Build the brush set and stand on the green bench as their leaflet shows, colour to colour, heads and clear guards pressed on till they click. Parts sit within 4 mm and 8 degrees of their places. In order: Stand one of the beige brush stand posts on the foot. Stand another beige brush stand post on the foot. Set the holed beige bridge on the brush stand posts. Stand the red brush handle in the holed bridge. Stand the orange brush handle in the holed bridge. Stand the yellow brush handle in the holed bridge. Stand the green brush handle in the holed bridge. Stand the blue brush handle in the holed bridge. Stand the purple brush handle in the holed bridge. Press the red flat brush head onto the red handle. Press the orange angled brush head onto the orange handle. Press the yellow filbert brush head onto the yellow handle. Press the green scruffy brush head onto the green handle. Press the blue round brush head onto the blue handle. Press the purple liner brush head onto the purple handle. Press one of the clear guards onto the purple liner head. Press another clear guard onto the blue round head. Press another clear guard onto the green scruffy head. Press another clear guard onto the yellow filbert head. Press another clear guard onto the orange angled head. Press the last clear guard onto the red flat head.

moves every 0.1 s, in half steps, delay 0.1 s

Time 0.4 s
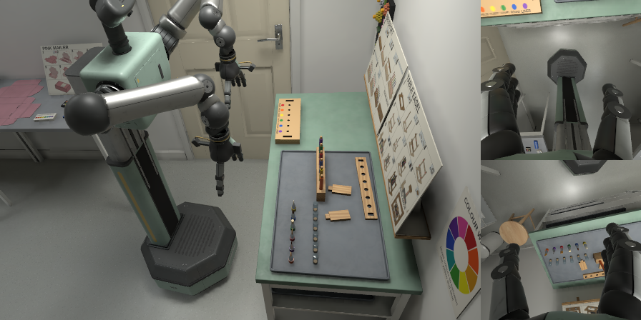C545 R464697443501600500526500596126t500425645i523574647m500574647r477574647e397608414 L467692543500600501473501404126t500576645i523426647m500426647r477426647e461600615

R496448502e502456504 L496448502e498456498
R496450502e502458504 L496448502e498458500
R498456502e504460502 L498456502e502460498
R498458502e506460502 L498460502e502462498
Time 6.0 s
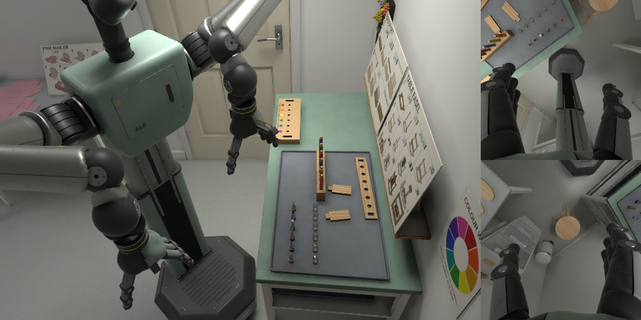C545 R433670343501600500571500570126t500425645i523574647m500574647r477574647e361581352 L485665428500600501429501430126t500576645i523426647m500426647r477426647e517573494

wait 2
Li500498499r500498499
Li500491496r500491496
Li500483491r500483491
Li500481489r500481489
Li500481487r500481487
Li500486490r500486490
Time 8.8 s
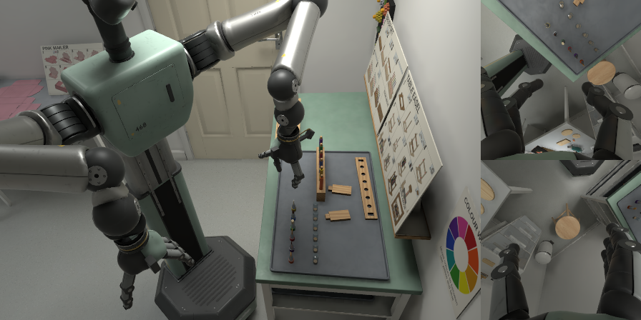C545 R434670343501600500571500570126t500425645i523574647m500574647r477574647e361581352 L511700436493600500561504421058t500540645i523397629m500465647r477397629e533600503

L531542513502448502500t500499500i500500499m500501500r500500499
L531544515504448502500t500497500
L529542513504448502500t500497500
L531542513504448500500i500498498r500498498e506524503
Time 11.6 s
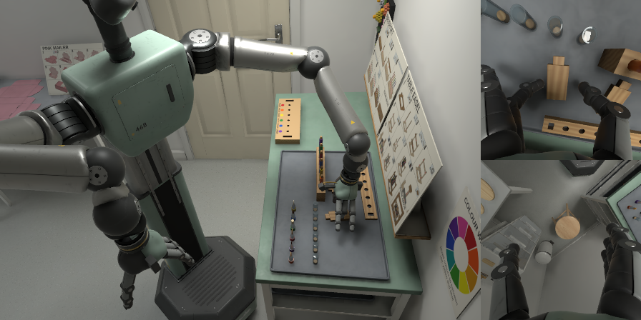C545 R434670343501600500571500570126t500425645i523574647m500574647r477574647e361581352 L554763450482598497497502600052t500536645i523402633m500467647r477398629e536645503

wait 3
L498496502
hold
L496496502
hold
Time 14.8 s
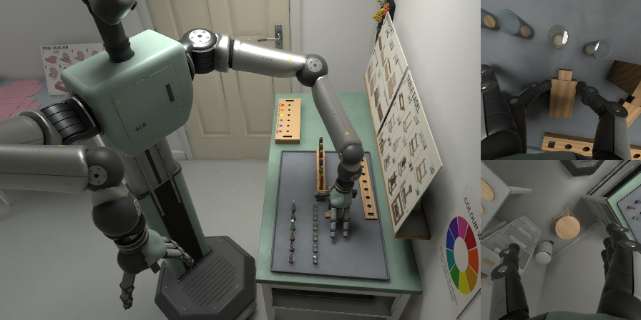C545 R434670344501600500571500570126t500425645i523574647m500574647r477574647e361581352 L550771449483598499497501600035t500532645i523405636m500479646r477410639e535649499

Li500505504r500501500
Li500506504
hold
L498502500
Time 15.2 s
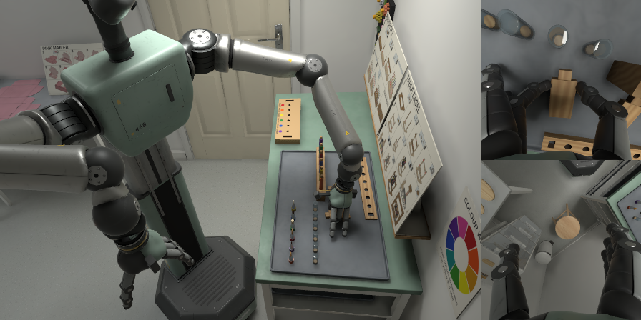C545 R434670343501600500571500570126t500425645i523574647m500574647r477574647e361581352 L550771449483598499497501600035t500532645i523413641m500479646r477415643e535649499

L498488502
L496466504
L489434513498498500500t500493499i500502501m500508498r500496497
L480408522498496500500t500496499i500500499m500505499r500494496
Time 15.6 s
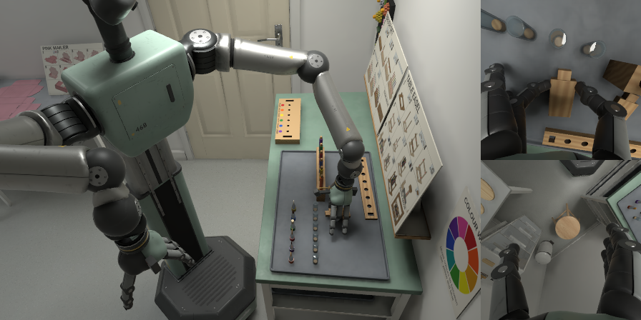C545 R434671343500600500571500570126t500425645i523574647m500574647r477574647e361581352 L549764450483598498496501600035t500531645i523414642m500478646r477416643e536644504

L469402531500496500500i500498499r500492495
L458406541500494500500t500494499i500500499m500508498
L447418550500492500500i500502501m500509497r500495497e493458582
L441432559500492502500t500493499i500502501m500511497r500499499e487466583
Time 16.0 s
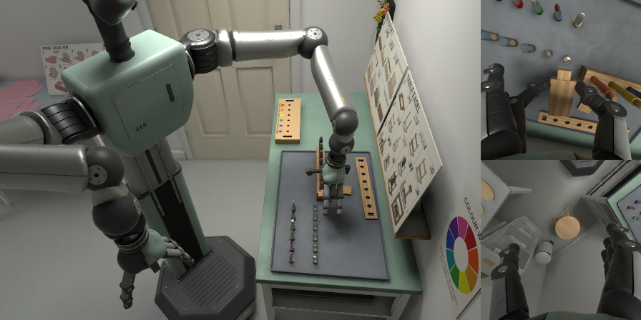C545 R434670344501600500571500570126t500425645i523574647m500574647r477574647e361582352 L541744458484599496492502600036t500531645i523415642m500477647r477409639e536634523

L434450568500490502500t500492498i500505502m500512496r500501501e480482587
L431474572500488500500t500491498m500513496r500502501e475492584
L433512572500490500500i500504502r500503502
L438544569500490502500t500492499i500503502m500511497r500503502
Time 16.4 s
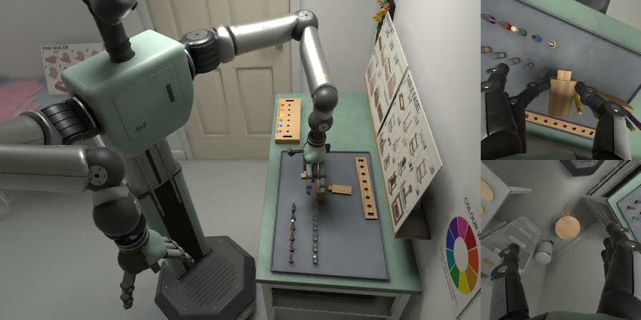C545 R434670344501600500571500570126t500425645i523574647m500574647r477574647e361582352 L527738474485599494484503599035t500530645i523420644m500477646r477411640e531632542

L440554571500490502500t500495499i500501501m500507498r500503502
L439548575500488500500t500496499i500497499m500506498r500499499
L439540583500488500500i500494497r500497498
L442532587500488500500i500494496
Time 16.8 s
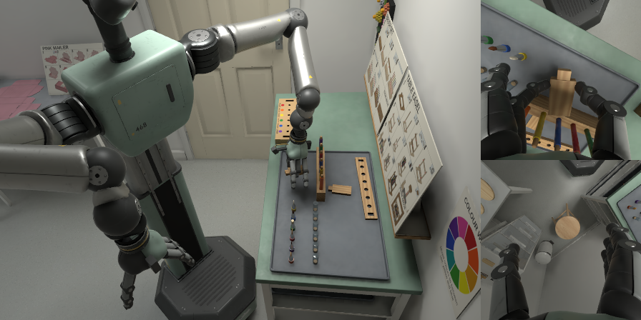C545 R434670343500600500571500570126t500425645i523574647m500574647r477574647e361582352 L514749490484599493475503597036t500531645i523418643m500477646r477412640e523635556

L446530594498486500500i500495497
L451526596498484498500
L461524601500484498500r500498499
L471522604500484500500
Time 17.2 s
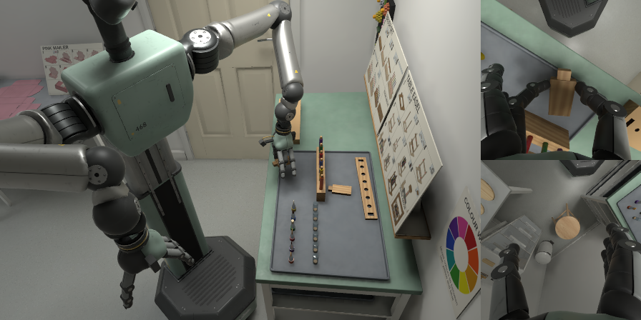C545 R434670344501600500571500570126t500425645i523574647m500574647r477574647e361582352 L504756511486599491464504593036t500531645i523413640m500477646r477409639e510632571

L485518607498482500500i500499499r500498498e442466547
L495512608498482498500r500497498e446458539
L507508609498482498500r500498499e449462534
L515506608498480500500r500501500e451470530
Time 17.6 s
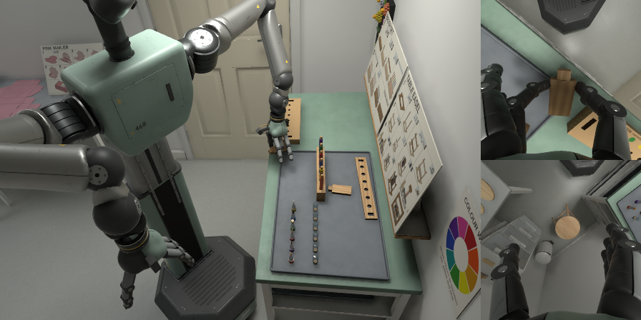C545 R434670344501600500571500570126t500425645i523574647m500574647r477574647e361581351 L503759535488599488452505587036t500531645i523412640m500477646r477406636e497623581

L521504602500482498500r500500499e460478523
L524502594500484498500r500501500e469488515
L522506572500488500500r500504502e485498507
L514508543500492500500e500502500
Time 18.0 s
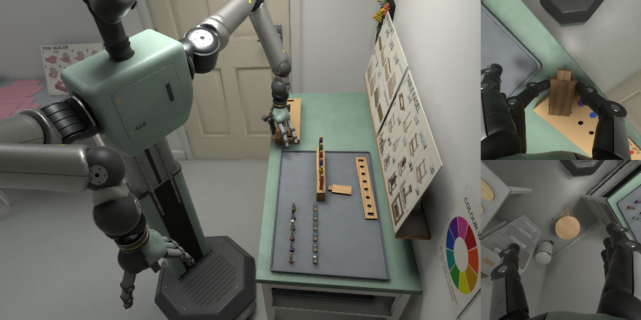C545 R434670344500600500571500570126t500425645i523574647m500574647r477574647e361582351 L508761555490598486441505581036t500531645i523412640m500477646r477409637e491620585

L506506521
hold
hold
hold
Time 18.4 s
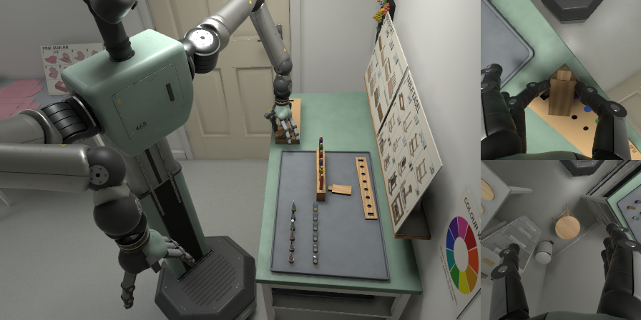C545 R434670344500600500571500570126t500425645i523574647m500574647r477574647e362581351 L510762557490598486440505580036t500531645i523412640m500477646r477412639e491621585

hold
hold
hold
L496500498
hold
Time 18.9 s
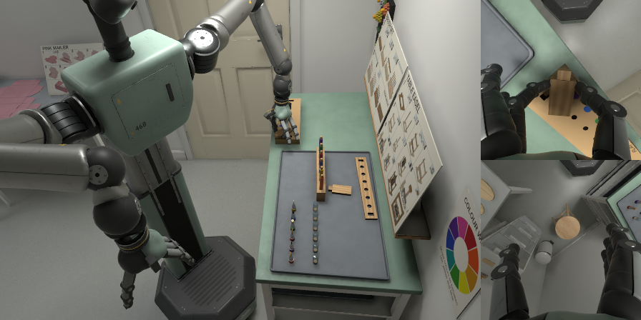C545 R434670344501600500571500570126t500425645i523574647m500574647r477574647e361581351 L509762557490599486440505580036t500531645i523412640m500477646r477412639e491621585

hold
hold
L492498497502498498500t500497499i500499500m500505499r500499500
L485500493506496499500
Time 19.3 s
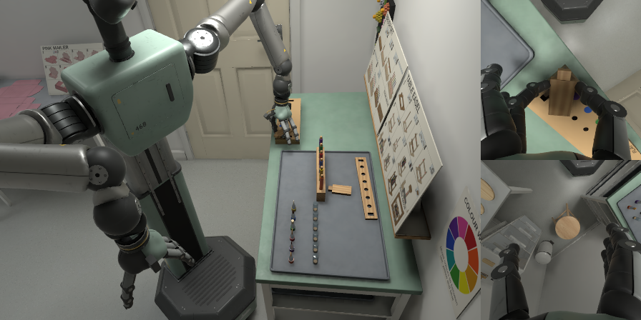C545 R434670344500600500571500570126t500425645i523574647m500574647r477574647e361581351 L509762557491599487440505580036t500531645i523411639m500477646r477412639e491621585

L481504488508496499500i500499499r500498499
L481504488508496499500i500499499
L487504493
L494508497502498500500
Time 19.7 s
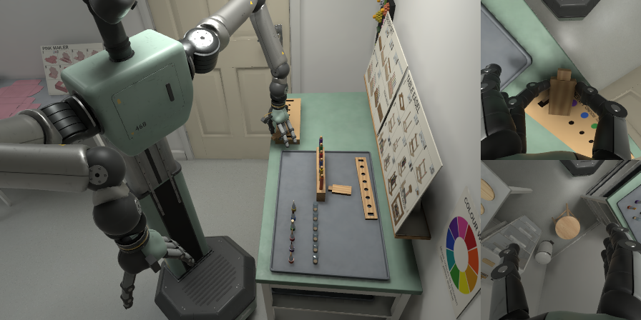C545 R434670344501600500571500570126t500425645i523574647m500574647r477574647e361581351 L506763555491599491438501578036t500531645i523410639m500477647r477410638e492621584

L498510500e519504490
L498508500e521500488
L498508500e521498488
L498506500e515502491
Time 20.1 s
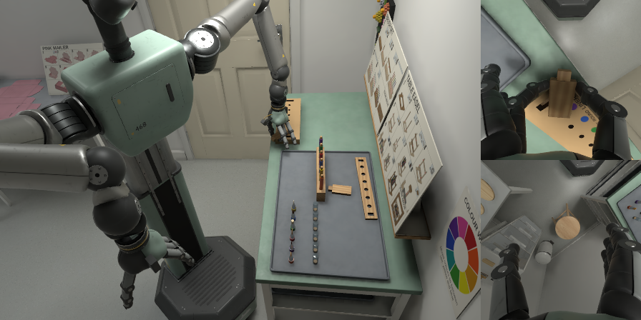C545 R434670344501600500571500570126t500425645i523574647m500574647r477574647e361582352 L506765555491599492437501578036t500531644i523410638m500477647r477410638e497622582

L498504500e508504495
Le506500497
hold
hold
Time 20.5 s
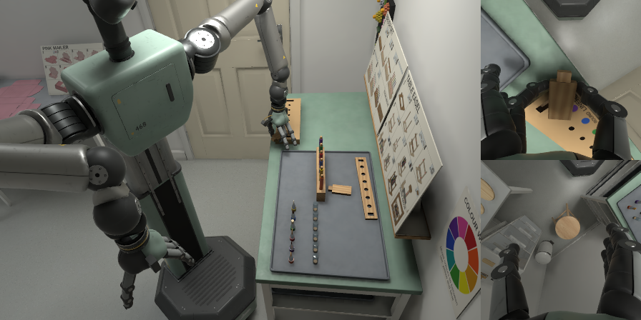C545 R434670344501600499571500570126t500425645i523574647m500574647r477574647e362581351 L506766555491599492437501578036t500531644i523410638m500477647r477410638e498622581

hold
L498496500t500497500i500498499m500504499r500499499
L498486502502500498500t500498500i500497498r500498498
L500476504504500496500i500497498m500503499r500497498
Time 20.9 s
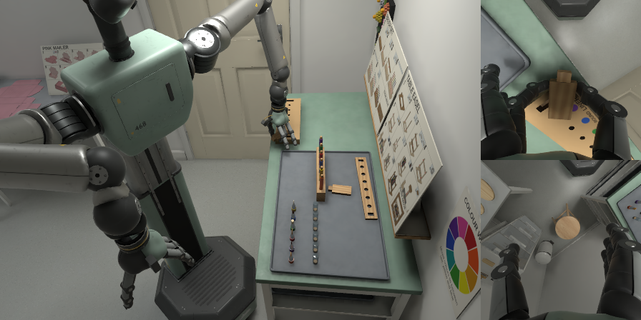C545 R434670344500600500571500570126t500425645i523574647m500574647r477574647e362581351 L506765555492599492437501578037t500531645i523408637m500477647r477409638e497621581

L503466506506500495500i500497498r500496498
L507460507507500493500i500497498r500496498
L513458511505500492500t500498500i500497498m500502500
L517462516505500494500r500499499
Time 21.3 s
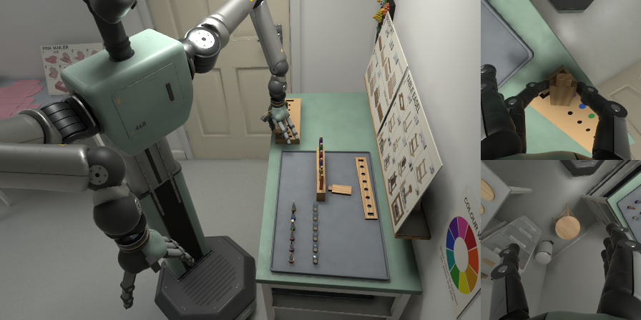C545 R434670344501600500571500570126t500425645i523574647m500574647r477574647e361581351 L508757557497600497437501578037t500531645i523405635m500476647r477404635e491615584

L521468518504500496500r500498498
L524470520504500496500i500499499
L524472520504500496500i500499499m500503499r500499499
L524472520
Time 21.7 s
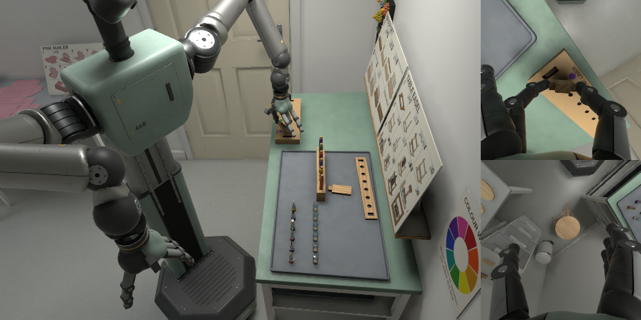C545 R434670344500600500571500570126t500425645i523574647m500574647r477574647e362581351 L514750561499600500437500578037t500531645i523404634m500476647r477403633e487611585

L521476518e486492505
L515480515
L507488507
hold
